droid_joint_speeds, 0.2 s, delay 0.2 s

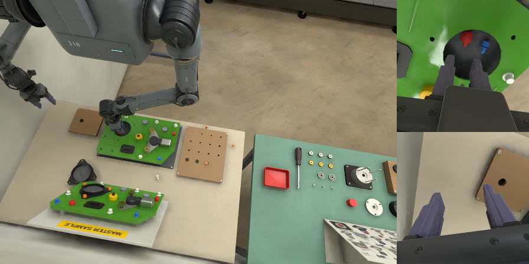R joints -55 24 33 118 -69 -47 31, 89 -440 162, 0 0 -100, -48 88 0, 58. L joints -3 9 -75 90 4 -81 -1, 125 -71 74, 0 0 -100, -95 -30 0, 25. Torso joints 729. Base. Camera 540 354 1135, -40 -1 -92, -15 99 5

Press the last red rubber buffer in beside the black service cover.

[0.00, 0.00, 0.00, 0.00, 0.00, 0.00, 0.00, 0.38, 0.00, 0.00, 0.00, -0.02, 0.00, 0.02, 0.00, 0.73, 0.000, 0.000, 0.000, 0.00]
